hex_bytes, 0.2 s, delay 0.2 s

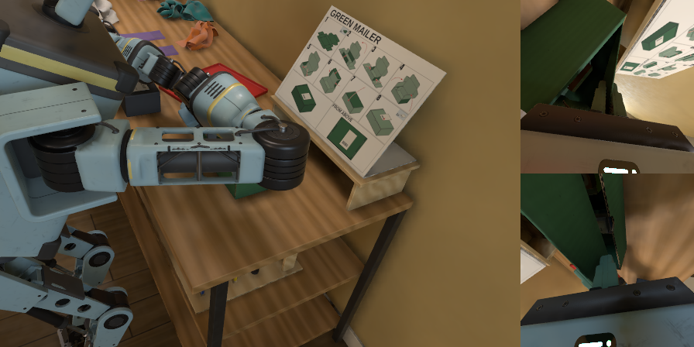R -61 631 912, 14 83 54, -80 42 -44, 0. L -21 624 980, 89 28 -37, 37 -91 20, 7. Base. Camera 747, 8 65 76, 99 -12 0

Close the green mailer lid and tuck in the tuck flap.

7D68136FE7E47F380CFF5800800800800800800FFC800800800
